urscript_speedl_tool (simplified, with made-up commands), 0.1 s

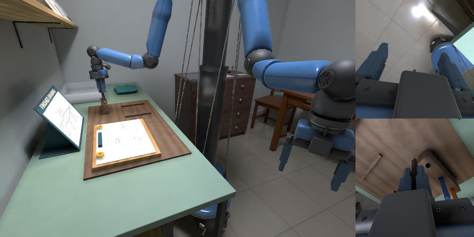R -461 306 1079, 7 100 -6, -98 8 20, 11. L 310 292 335, 0 100 0, -80 0 60, 94. Base. Camera 481, 0 41 91, 100 -1 0

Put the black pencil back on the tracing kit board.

right: speedl(in_tool([-0.093, 0.066, -0.018, -0.24, -0.10, -0.25]), a=5)
right: rq_move(255)
left: speedl(in_tool([0.000, 0.000, 0.000, 0.00, 0.00, 0.00]), a=5)
left: rq_move(0)
set_base([0.000, 0.000, 0.00])
